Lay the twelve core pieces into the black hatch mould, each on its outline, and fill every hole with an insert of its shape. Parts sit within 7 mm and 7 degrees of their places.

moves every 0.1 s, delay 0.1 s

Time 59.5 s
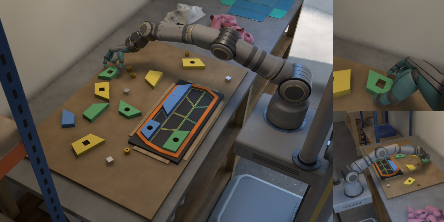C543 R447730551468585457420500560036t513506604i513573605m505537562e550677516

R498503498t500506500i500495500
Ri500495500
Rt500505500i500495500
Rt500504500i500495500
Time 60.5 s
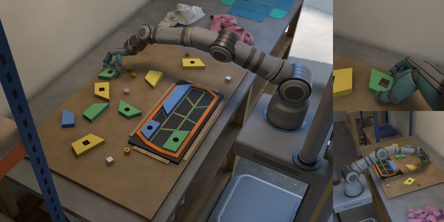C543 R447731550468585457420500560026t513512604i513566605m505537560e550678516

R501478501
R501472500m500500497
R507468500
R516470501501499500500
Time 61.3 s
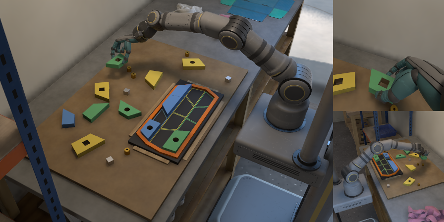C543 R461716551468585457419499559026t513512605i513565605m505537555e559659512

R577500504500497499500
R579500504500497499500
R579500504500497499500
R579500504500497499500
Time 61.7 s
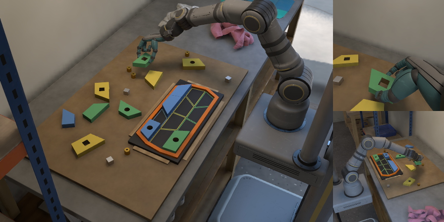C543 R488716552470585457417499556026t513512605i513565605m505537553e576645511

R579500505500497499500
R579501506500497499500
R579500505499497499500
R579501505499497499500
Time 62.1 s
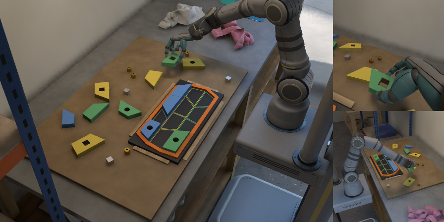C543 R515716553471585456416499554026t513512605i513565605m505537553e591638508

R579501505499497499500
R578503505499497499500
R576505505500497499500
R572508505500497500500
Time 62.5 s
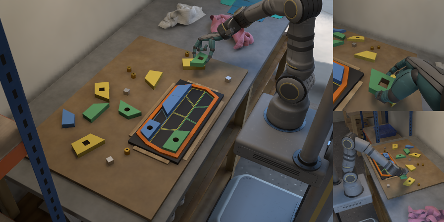C543 R542717554473585455414500551026t513512605i513565605m505537553e602635505

R562509505
R550509504499498499500
R534507503
R521506502
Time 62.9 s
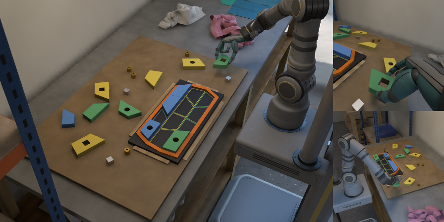C543 R561720555474585454413500549026t513512605i513565605m505537553e605635505

hold
R503502502
hold
R500500501
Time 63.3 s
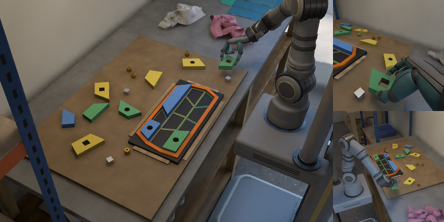C543 R563721556474585454413500549026t513512605i513565605m505537553e605635506

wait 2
B500505500
B500515500
B500527500
B500537500
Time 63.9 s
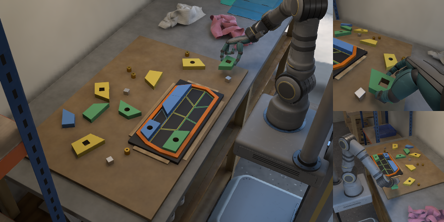C543 R562721553474585453413500549026t513512605i513565605m505537553e602635501

B499547500
B499555501
B499563501
B500568501
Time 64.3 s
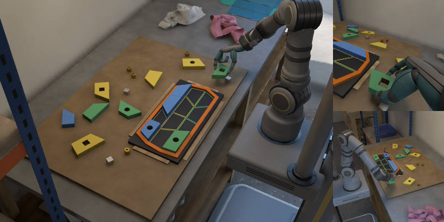C543 R552721536474585453413500549026t513512605i513565605m505537553e592635483

B500571500
B499573500
Rt502511498i500490498m500501499 B499573500
B499571501
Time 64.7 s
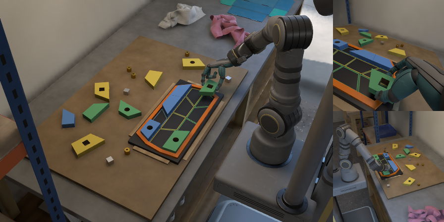C543 R538721511474585453413500549026t513512605i513565605m505537553e578635457

B500567501
B500562500
B500555500
B499546500
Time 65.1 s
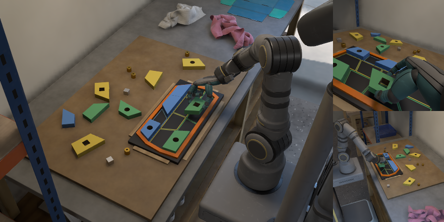C543 R525721487475585454413500549027t514513604i512565605m505538552e566635435

B499536500
B500525500
Rt499511499 B500514500
hold
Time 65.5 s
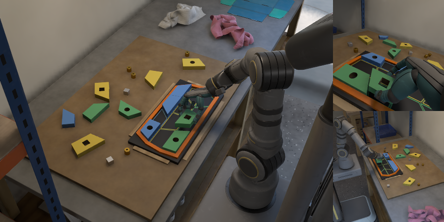C543 R519721475475585454413500549027t514513604i512565605m505538552e560635425

hold
hold
hold
hold
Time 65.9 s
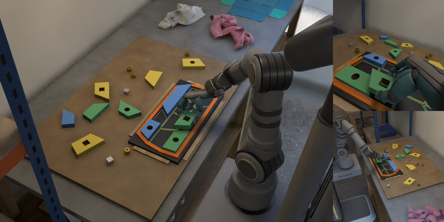C543 R519721475474585454413500549027t513512604i512565605m505538552e561635425

R501500503500499501500
R501500505
R501502505500499501500
R500505503
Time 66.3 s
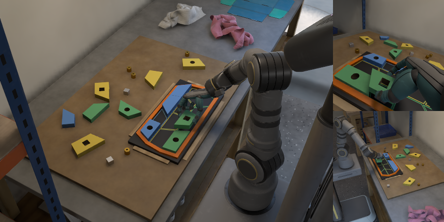C543 R519721476474585453412500548027t513512604i512565605m505538552e559635426

R500508501
R500510500
R500511500
R500511500
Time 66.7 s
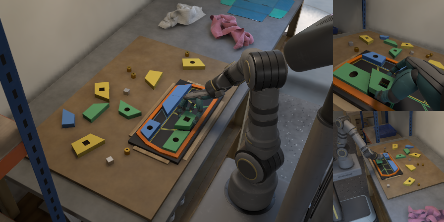C543 R519724476474585453412499548027t513512604i512565605m505538552e558636429

R500509500
R500507500t499508499i501492499
R500505499t500503500i501497500
R500504499t500499500i500501500
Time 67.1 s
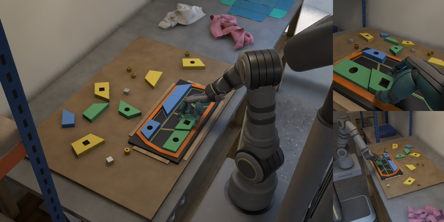C543 R519727476474585453412499548027t513512604i512566605m505538552e556636430

Rt501499500i500501500
Rt501498500i500502500
Rt500498500i500502500
Rt500496500i500504500
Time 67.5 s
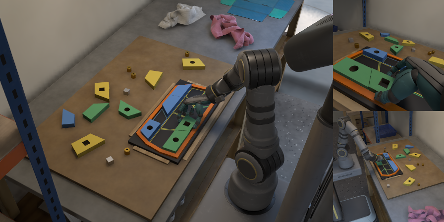C543 R519728476474585453412499548030t513510605i512568605m505538552e556637431

Ri500503500m500499502
Rm500499505
Rt499500500m500500506
Rm500500505
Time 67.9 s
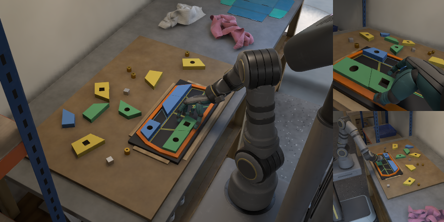C543 R519728476474585453412499548034t513507605i512571605m505537555e556637431

R499500500m500500505
Rm500499504
hold
R500500500
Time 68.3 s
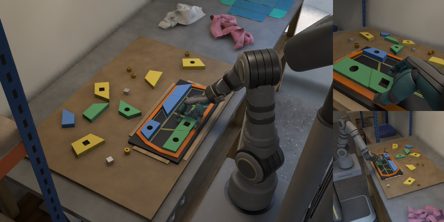C543 R519728476474585453412499548033t512508605i512571605m505536562e556636430

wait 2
R500496500
R499492500t500498500i500502500
R494486502501500500500
R487482504501500499500
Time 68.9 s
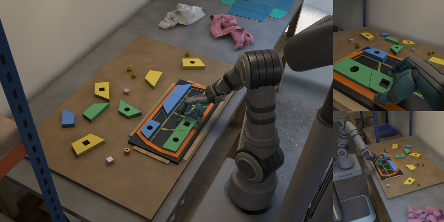C543 R519726475474585453412499548035t512507605i512572605m505536562e557636429

R475480507503500498500
R464481509504501498500
R452485512505501497500
R444491514506501497500
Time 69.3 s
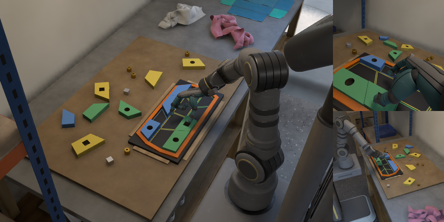C543 R510720478476587457412500548036t512506605i512573605m505536562e558635426

R440496515506502496500
R439498516507502497500
R439499515507502497500
R439499516507502497500
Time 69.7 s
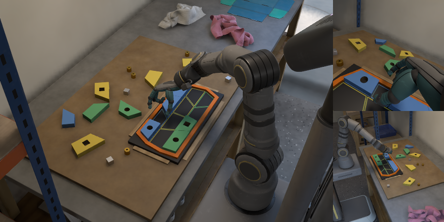C543 R490718483479591463413500549036t512506605i512573605m505536562e550637429

R438500515507502496500
R438500516507502496500
R438502515507502496500
R439503516507502497500
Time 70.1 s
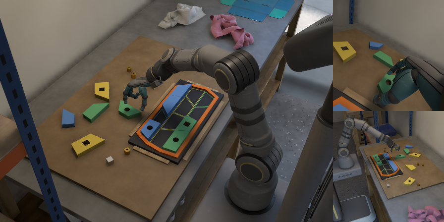C543 R469718489484594471414501551036t512506605i512573605m505536562e538642433

R441506515507502497500
R445507515507502497500
R453509513506501497500
R462509511505501498500e470527504
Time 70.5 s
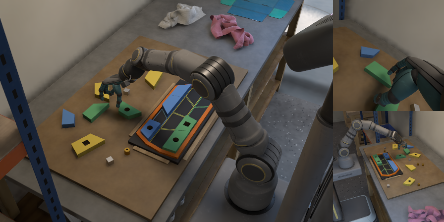C543 R449720494487597479415500553036t512506605i512573605m505536562e525651436

R475508508503501498500
R485506504
R494503503
hold
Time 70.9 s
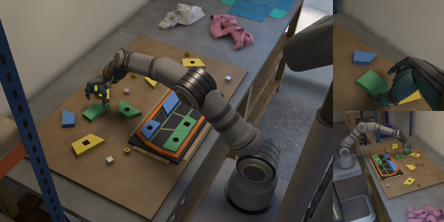C543 R440723496489598482415501553036t512506605i512573605m505536562e519657437

hold
R500500500
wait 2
R500504500
R499508499
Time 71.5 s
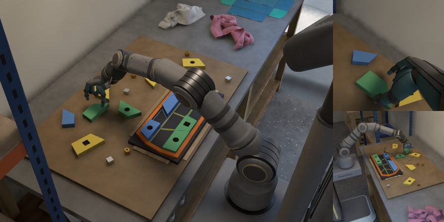C543 R440723496489598482415500553036t512506605i512573605m505536562e519658437

R498513499
R497515498
R498515498
R498514498
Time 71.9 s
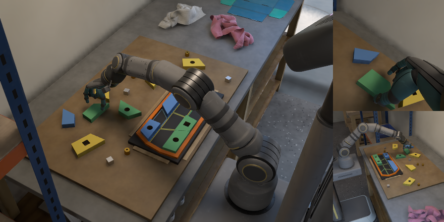C543 R439728496489598482415501553036t512506605i512573605m505536562e518659437

R498510499
R499507499t500503500i500497500
R499503500501500500500t500505500i500494500
hold
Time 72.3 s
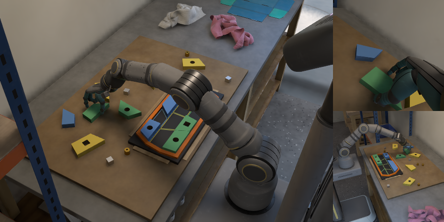C543 R438731495489598482415501553034t512507605i512571605m505536562e517660438

Rt500504500i500495500
Rt500504500i500495500
Ri500495500
Ri501497500
Rt500507499i501493499m500500498
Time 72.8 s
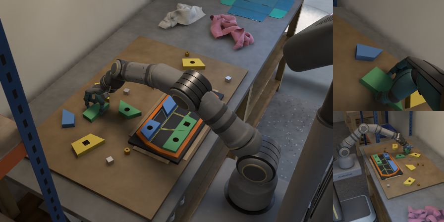C543 R438731495489598483415500553028t512511605i512566605m505536562e517660438

Rt501510499i502491499m500500497
R501495500i501491499
R501488500t501511499i501489499m500500497
R501479500
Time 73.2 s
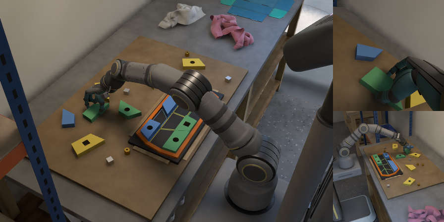C543 R438731495489598483415500553027t513512604i513565605m505536559e517659437

R501472501m500500497
R507469500
R516470500
R532477499m500500498
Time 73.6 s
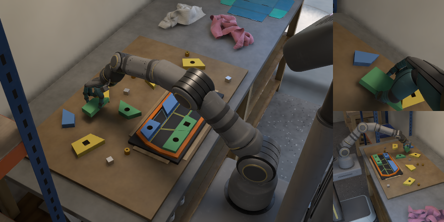C543 R439722495489598483415500553026t513511605i513565606m505536556e520655435

R547485499500499500500
R562493499
R572497499499498500500m500501498
R578500498
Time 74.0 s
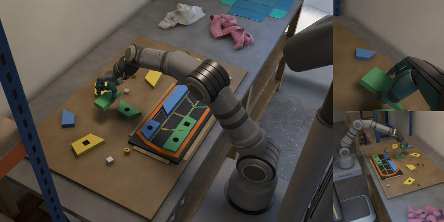C543 R456716495489598483415499553026t513511605i513565606m505536554e533645433

R579500498
R579500498500498499500
R579500498
R580502498500498499500
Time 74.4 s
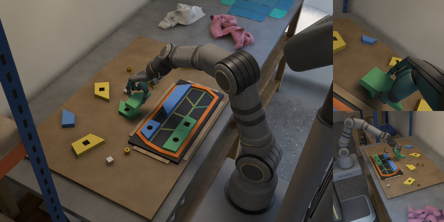C543 R483716494489598483414499551027t513511605i513565606m505537553e548637429

R580504498
R577506498499498499500
R573507499
R562509499
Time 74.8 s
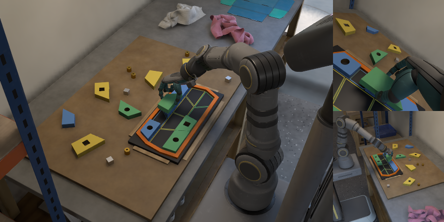C543 R510718493489598483413499550027t513511605i513565606m505537553e559635425

R550509499
R534508500
R521505500
R509503500500499500500
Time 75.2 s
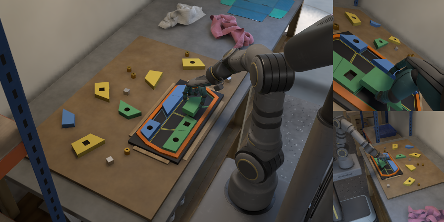C543 R527721492490598482413500549027t513511605i513565606m505537553e562635424

hold
hold
R500500501
Rt502511499
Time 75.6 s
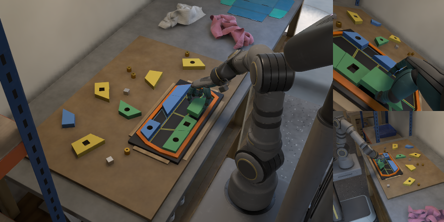C543 R528721492490598482413500549027t513511605i513565606m505537553e562635424

hold
R499502501500501500500
R498504501
R498508501501501500500
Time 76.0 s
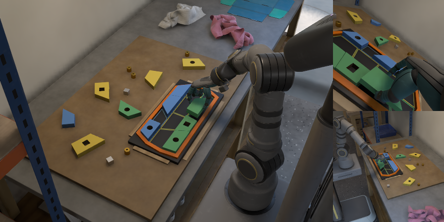C543 R528722493490598482413500549027t514512605i513565606m505537553e561635425

R499510501
R500511501
R500510501
R500509500
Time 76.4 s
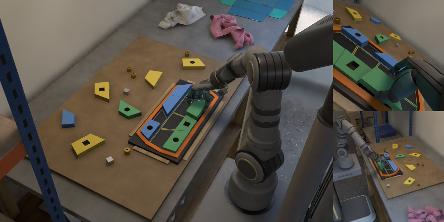C543 R528725493489598483413499549027t514512605i513565606m505537553e560635426

R499508499t500509499i500492499
R500506498t500503500i500497500
R500504498t500499500i500501500
Rt500498500
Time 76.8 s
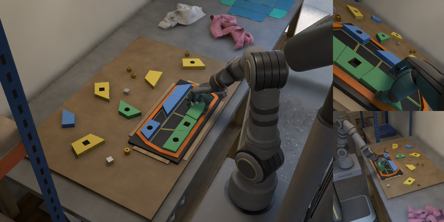C543 R528728492489598483413499549028t514511605i512566606m505537553e559635427

Rt500498500i500502500
R500500500t500498500i500502500
Rt500496500i500505500m500500501
Rt500498500m500499505
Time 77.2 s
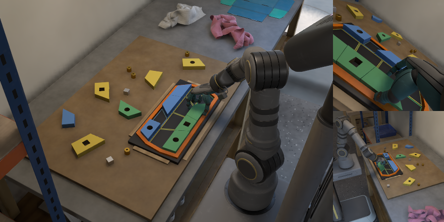C543 R528728492489598483413499550032t513508605i512569606m505537553e559635427

Rm500499506
R499497500t499500500m500499506
R499492501500501500500t499499500i500502500m500500505
R495486502500504500500
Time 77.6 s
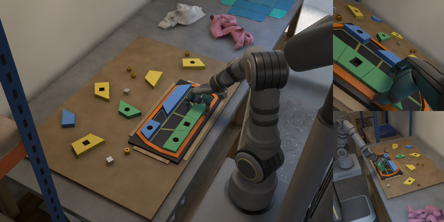C543 R528727492489598483413499550035t513507605i512572606m505536560e560635427

R490482504500508499500
R479480506501515498500
R471481508502522498500
R461486508502528497500
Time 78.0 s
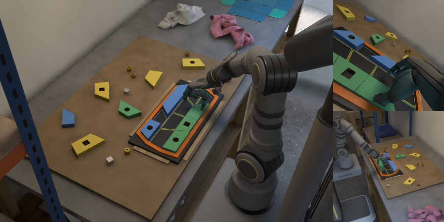C543 R523721494489598486422500562036t513506605i512573606m505536562e564634421

R457491508503531497500
R457496507503530497500
R461497505503527498500
R464499504502524499500
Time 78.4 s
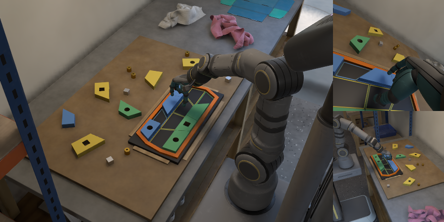C543 R509719496489599493448501585036t513506605i512573606m505536562e563634419

R466499502501524499500
R465500501501525498500
R465499501501526498500
R462499502502529497500
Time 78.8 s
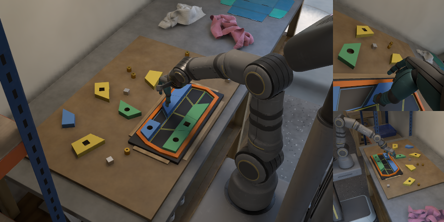C543 R496718496490599496474501597036t513506605i512573606m505536562e556635422

R459499501502533497500
R456500500501536496500
R455502499500538496500
R458504498500537496500
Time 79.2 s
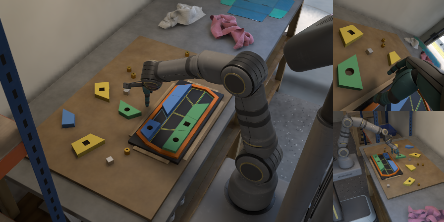C543 R482718497494600501514500599036t513506605i512573606m505536562e541639428

R461507497499536496500
R467508497499532497500
R473509498499527498500
R481508498499520498500
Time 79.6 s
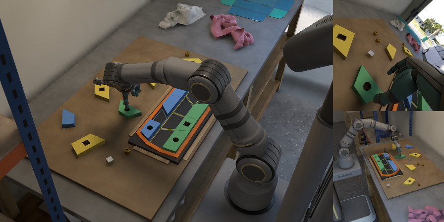C543 R470721496499600501552500585036t513506605i512573606m505536562e524651433

R489506499499513499500
R494504500
R498501500500503500500
hold
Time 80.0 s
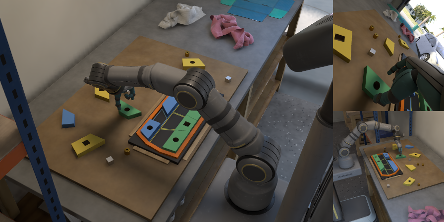C543 R466723495500600500562500579036t513506605i512573606m505536562e519657435

hold
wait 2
R501504501
R501509502
R501514502
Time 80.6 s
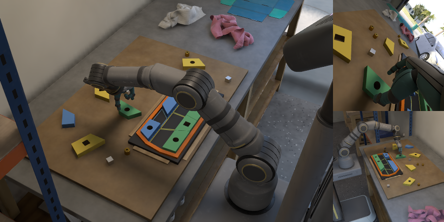C543 R467724495500600500562500578036t513506605i512573606m505536562e518657435

R501515502
R501515501
R501514501
R501511501
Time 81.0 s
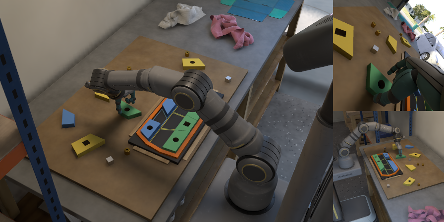C543 R467729496500600500562500578036t513506605i512573606m505536562e517659436

R501508501t500502500i500499500
Rt500504500i500497500
hold
Rt500504500i500497500
